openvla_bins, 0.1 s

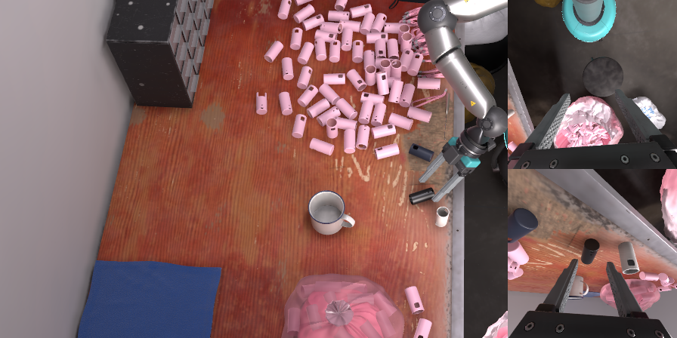R 428 45 1815, -47 66 58, 40 75 -53, 50. L 838 -90 1629, 12 47 88, 98 6 -17, 80. Camera 1720, -12 -47 -88

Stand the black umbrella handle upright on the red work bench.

125 129 128 138 149 121 166 128 128 128 128 128 128 255
